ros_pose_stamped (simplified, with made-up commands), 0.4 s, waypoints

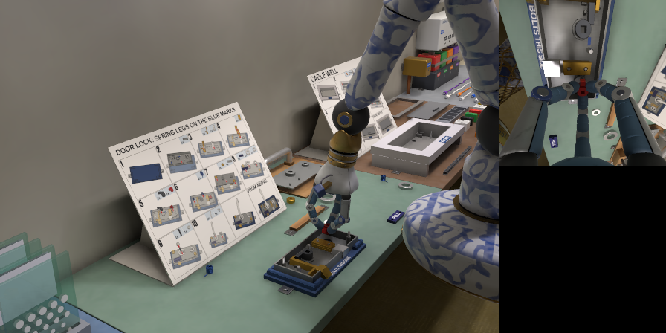R 383 95 880, 16 1 -99, 79 -60 12, 13, tips 0 -15 146, 13 7 146, -13 7 146. Base. Camera 71 1113 1426, 41 -84 -36, -90 -43 -2
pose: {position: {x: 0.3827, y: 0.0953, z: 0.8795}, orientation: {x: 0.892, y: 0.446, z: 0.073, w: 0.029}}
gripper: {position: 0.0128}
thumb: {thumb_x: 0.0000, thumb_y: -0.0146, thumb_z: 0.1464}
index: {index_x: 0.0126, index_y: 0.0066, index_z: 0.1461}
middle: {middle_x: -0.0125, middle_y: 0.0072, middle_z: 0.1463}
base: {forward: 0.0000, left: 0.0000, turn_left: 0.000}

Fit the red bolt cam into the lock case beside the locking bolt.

pose: {position: {x: 0.3828, y: 0.0938, z: 0.8734}, orientation: {x: 0.896, y: 0.438, z: 0.067, w: 0.022}}
gripper: {position: 0.0000}
thumb: {thumb_x: 0.0000, thumb_y: -0.0070, thumb_z: 0.1426}
index: {index_x: 0.0036, index_y: 0.0026, index_z: 0.1421}
middle: {middle_x: -0.0028, middle_y: 0.0015, middle_z: 0.1409}
base: {forward: 0.0001, left: 0.0001, turn_left: 0.000}
